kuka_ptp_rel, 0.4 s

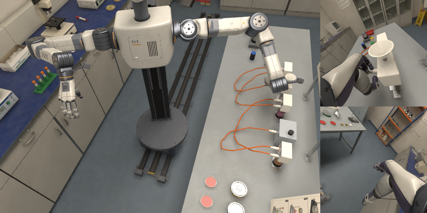R joints 107 88 -89 136 -104 78 -131, 422 -326 1116, 0 0 -100, 100 0 0, 96, tips 15 -12 123, 21 106 124, 4 106 125, -13 107 122, -28 104 102. L joints 44 92 -77 82 -106 101 -6, 210 713 891, -14 27 -95, 99 -5 -16, 11, tips 18 -28 107, 18 -65 107, 6 -43 73, -9 -40 63, -21 -40 57. Torso joints 728. Base. Camera 1100 130 1928, -62 -7 -78, 2 99 -10

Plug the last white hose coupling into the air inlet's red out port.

R: PTP_REL {A1 -0.01, A2 -0.12, A3 -0.01, A4 -0.03, A5 -0.03, A6 0.03, A7 0.08}
L: PTP_REL {A1 1.37, A2 3.68, A3 2.39, A4 6.88, A5 1.03, A6 4.54, A7 2.20}
L: GRIP(13.4)
L: SET_thumb({thumb_x -0.8, thumb_y -1.2, thumb_z -0.2})
L: SET_index({index_x -0.5, index_y 1.0, index_z 1.1})
L: SET_middle({middle_x 0.1, middle_y 0.1, middle_z 1.2})
L: SET_ring({ring_x -0.4, ring_y 0.1, ring_z 2.3})
L: SET_little({little_x 0.0, little_y 0.1, little_z 1.0})
